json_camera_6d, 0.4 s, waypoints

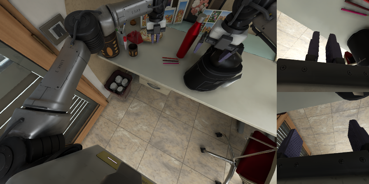R 297 -166 386, 0 38 93, 88 44 -18, 94. L 97 -311 543, 11 47 88, 99 -11 -6, 17. Camera 1311, 0 -38 -93
{"right": {"position": [0.297, -0.166, 0.386], "rotation": [0.471, -0.817, 0.333, 0.882, 0.436, -0.178], "gripper": 0.094}, "left": {"position": [0.097, -0.311, 0.543], "rotation": [-0.066, -0.878, 0.474, 0.992, -0.108, -0.062], "gripper": 0.017}}

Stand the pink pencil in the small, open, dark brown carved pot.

{"right": {"position": [0.297, -0.165, 0.386], "rotation": [0.471, -0.817, 0.333, 0.882, 0.436, -0.177], "gripper": 0.094}, "left": {"position": [0.147, -0.294, 0.597], "rotation": [-0.451, -0.719, 0.528, 0.866, -0.496, 0.064], "gripper": 0.017}}
